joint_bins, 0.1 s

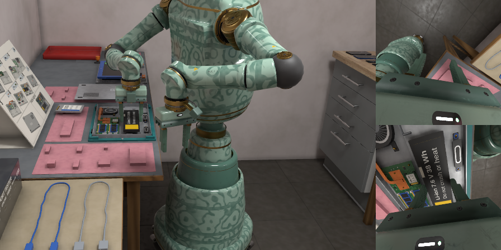R joints 58 15 -78 110 99 -127 62, 346 -9 837, -1 0 -100, -94 34 1, 58. L joints 56 81 -65 127 105 -97 -14, 349 360 895, 0 -1 -100, 100 0 0, 60. Torso joints 319. Base. Camera 853 1350 1446, -44 -80 -40, -89 46 5

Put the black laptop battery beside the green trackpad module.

127 128 128 127 126 129 127 124 128 128 128 128 128 128 128 138 128 128 128 128
